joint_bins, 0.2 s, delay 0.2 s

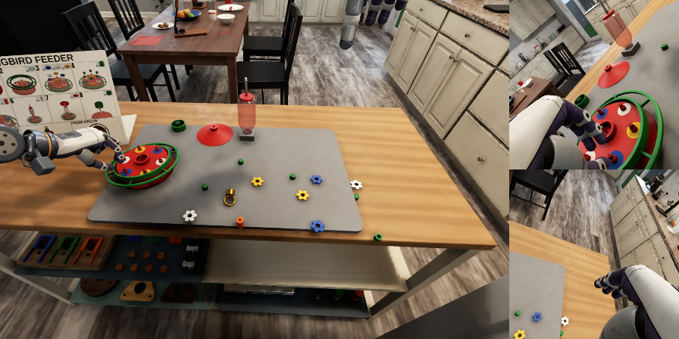R joints 139 29 -97 96 96 -102 85, 499 -120 444, 0 0 -100, 91 -42 0, 96, tips 15 -12 123, 21 106 124, 4 106 125, -13 107 122, -28 104 102. L joints 72 83 -81 101 108 -31 -26, 557 392 106, 23 -15 -96, -83 49 -27, 13, tips 15 -33 124, 24 -61 126, 6 -61 125, -10 -40 65, -21 -39 59. Torso joints 648. Base. Head 2 46. Camera 129 3 540, 69 3 -72, 4 -100 0

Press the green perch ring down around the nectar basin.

128 128 128 128 128 128 128 255 128 128 128 128 128 128 128 128 128 128 128 128 128 128 128 124 127 130 149 47 115 222 33 128 128 128 128 128 128 128 128 128 128 128 128 128 128 128 128 128 128 128 128 128
